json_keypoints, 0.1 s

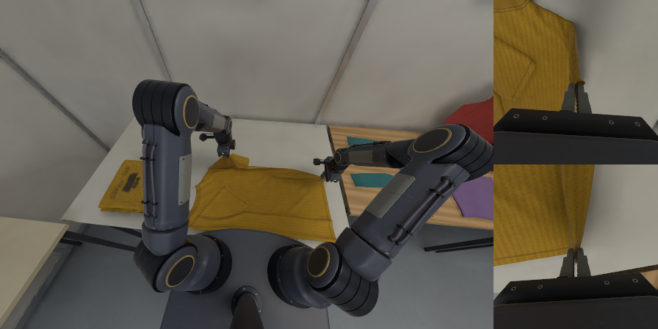R 497 -343 59, 15 0 -99, 99 0 15, 4. L 522 150 146, 10 0 -99, 99 0 10, 4. Base. Head 6 56. Camera 44 6 794, 55 6 -83, 10 -100 0
{"right": {"points": [478.6, -343.0, 177.7, 484.5, -342.8, 57.3, 508.7, -342.8, 60.9]}, "left": {"points": [509.7, 149.5, 265.3, 533.6, 149.7, 147.2, 510.2, 149.7, 144.8]}, "base": [0.0, 0.0, 0.000], "head": [0.099, 0.979]}

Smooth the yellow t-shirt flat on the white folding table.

{"right": {"points": [462.6, -343.8, 178.0, 474.7, -343.3, 58.2, 494.3, -343.3, 61.8]}, "left": {"points": [471.4, 149.9, 266.9, 498.1, 150.4, 149.2, 473.0, 150.4, 146.3]}, "base": [0.1, 0.0, 0.000]}
